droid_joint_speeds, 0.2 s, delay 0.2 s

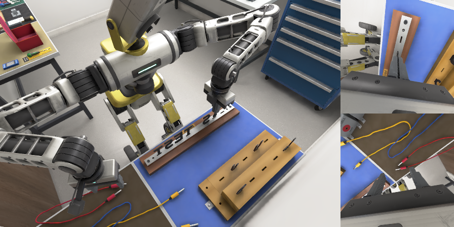R joints 130 69 -117 118 -73 93 72, 364 -300 878, 0 0 -100, -44 -90 0, 66. L joints 112 53 -106 133 101 -83 -11, 310 173 819, -1 0 -100, 100 2 -1, 2. Torso joints 238. Base. Camera 631 -213 1439, -53 29 -79, 56 82 -7

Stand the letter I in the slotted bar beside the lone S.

[0.00, 0.00, 0.00, 0.00, 0.00, 0.00, 0.00, 0.40, -0.04, -0.01, -0.02, 0.02, -0.08, 0.03, 0.01, 1.00, 0.000, 0.000, 0.000, 0.00]
